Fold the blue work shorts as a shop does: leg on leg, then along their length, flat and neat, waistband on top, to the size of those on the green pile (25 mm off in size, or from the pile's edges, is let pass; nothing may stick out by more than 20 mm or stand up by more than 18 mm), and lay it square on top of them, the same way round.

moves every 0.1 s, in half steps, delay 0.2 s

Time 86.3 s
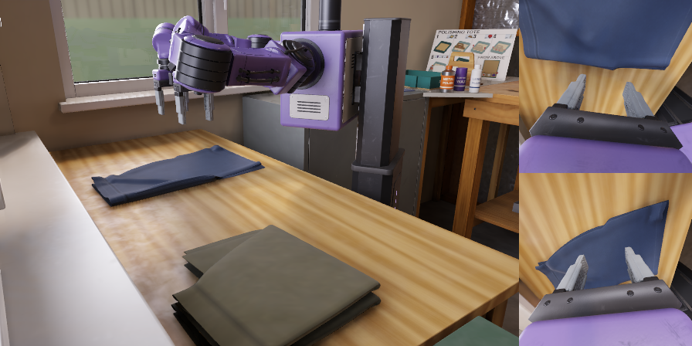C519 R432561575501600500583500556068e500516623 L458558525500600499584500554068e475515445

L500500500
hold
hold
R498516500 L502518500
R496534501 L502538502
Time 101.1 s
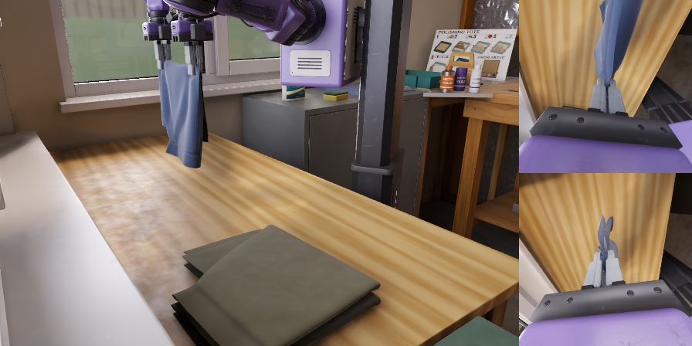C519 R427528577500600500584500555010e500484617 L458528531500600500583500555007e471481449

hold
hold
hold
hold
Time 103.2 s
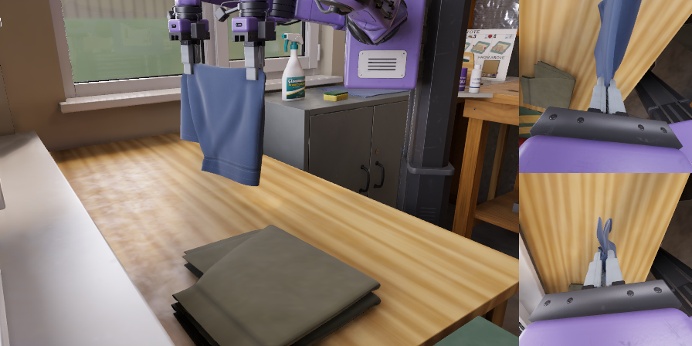C519 R455527530499600501566500575010e514484588 L497528494500600500566500575007e532481418

L504498497 B503500533
R507496495 B503500543
B503500551
B504500559
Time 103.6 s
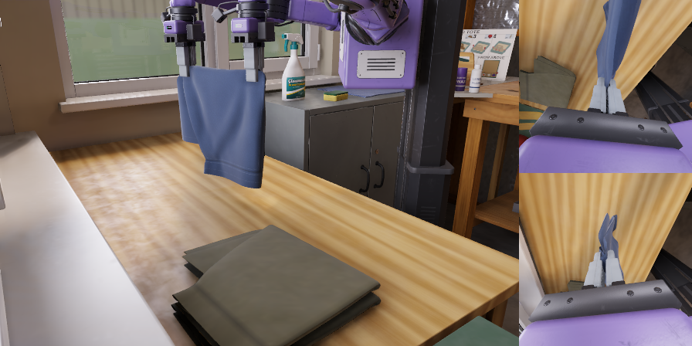C519 R454528522500600500561500579010e511484585 L498528489501600500561500579007e537481416

R498500500 B504500566
B505500572
R504498497 L504498497 B505500578
B506500582
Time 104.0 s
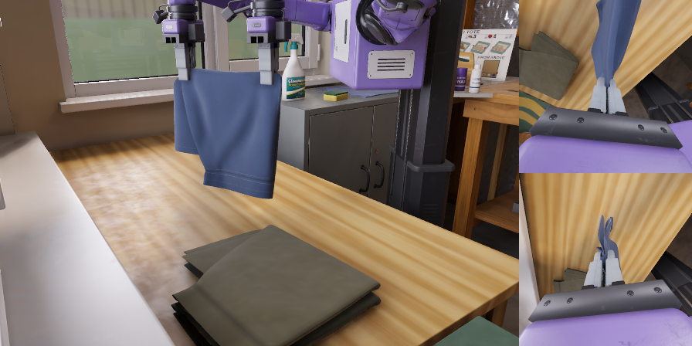C519 R457528500500600500548500588010e504484572 L507528474501600500547500588007e555481409

B506500586
R500498500 B507500588
B506500590
B506500590
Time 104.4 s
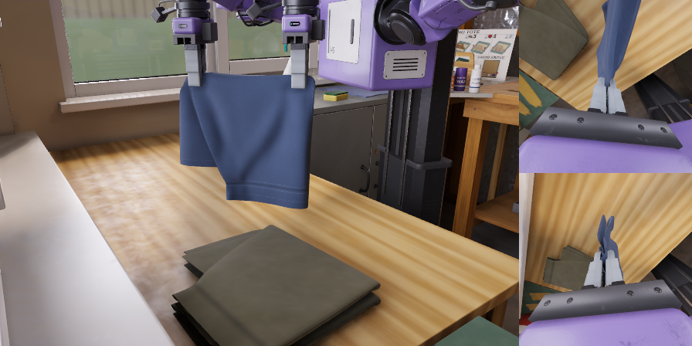C519 R469528471500600500526500596009e497484552 L522528457501600500526500597007e584481405

B506500589
B507500587
B506500584
B506500580
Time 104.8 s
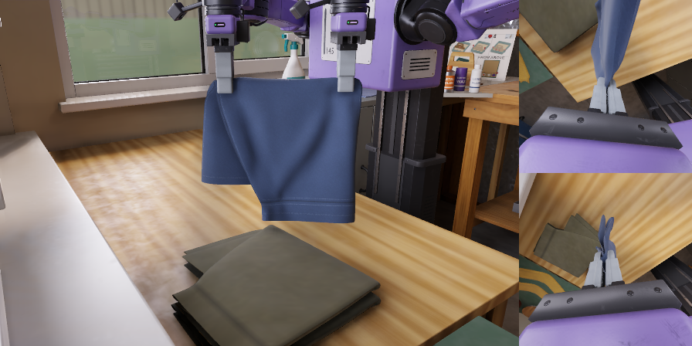C519 R487528444500600500502500600009e495484529 L542528443501600500501500600007e614481408

B505500574
B505500568
B504500561
R498498502 B504500552
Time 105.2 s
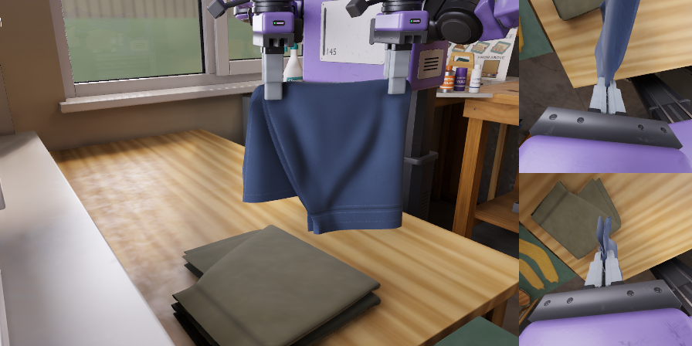C519 R508528424500600500481500598008e498484509 L562528435501600500480500598007e641481417

L498498502 B503500543
R496498503 B503500534
R496498503 L496498503 B502500525
B502500515
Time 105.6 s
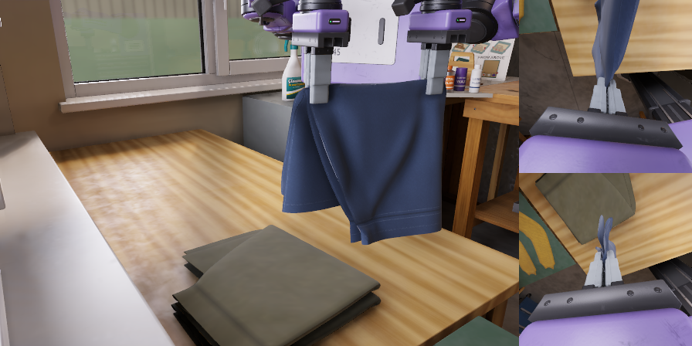C519 R525528413500600500466500594008e503484493 L577528433500600500465500594007e660481428

R496500503 L496500501
hold
hold
L500498502
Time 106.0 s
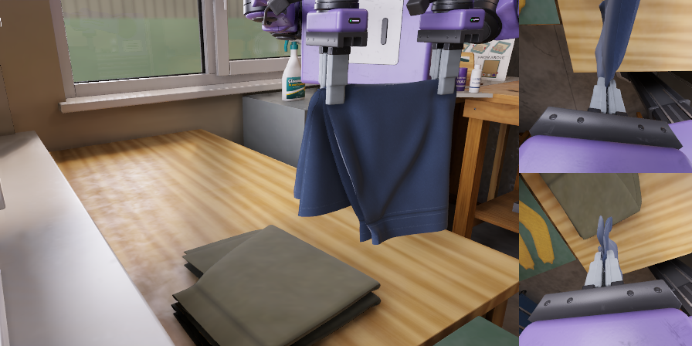C519 R528528411500600500463500593008e503484491 L579528432500600500463500593007e662481430

hold
hold
hold
hold
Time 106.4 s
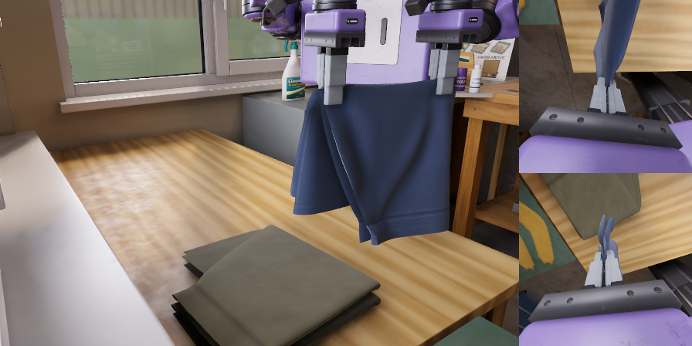C519 R527528412500600500464500593008e503484491 L579528432501600500463500593007e662481430

hold
hold
hold
hold
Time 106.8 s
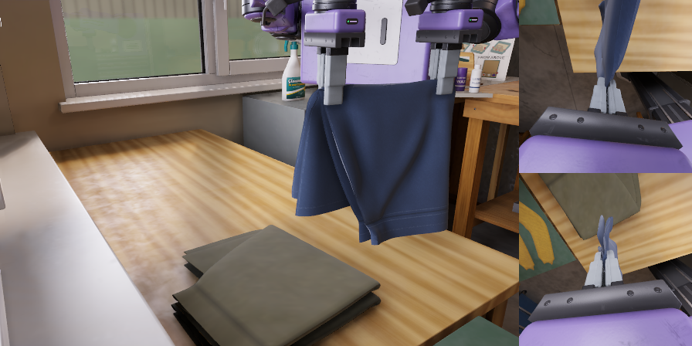C519 R527528412500600500464500593008e503484491 L579528432501600500463500593007e662481430

hold
hold
hold
hold
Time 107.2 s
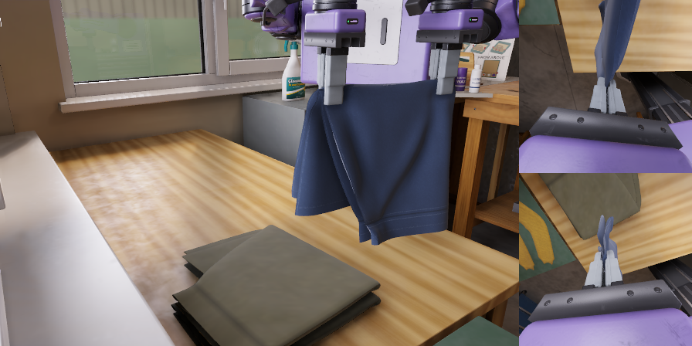C519 R527528412500600500464500593008e503484491 L579528432501600500463500593007e662481430

hold
hold
hold
hold
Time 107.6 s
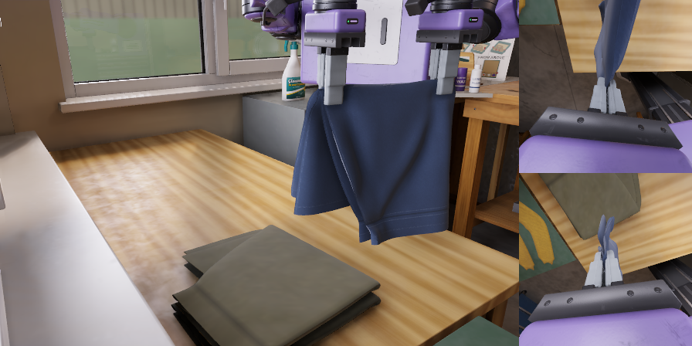C519 R527528412500600500464500593008e503484491 L579528432501600500463500593007e662481430

hold
hold
hold
hold
hold
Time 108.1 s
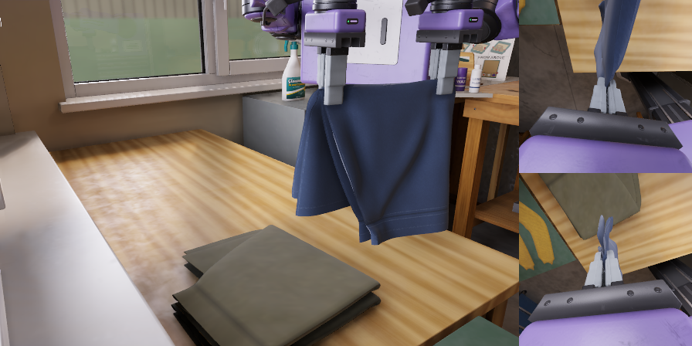C519 R527528412500600500464500593008e503484491 L579528432501600500463500593007e662481430

hold
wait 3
R492498499500502500500 L495500495500502500500
R484498498500504500500 L490500487498506500500
R475500498500508498500 L483500480498510500500
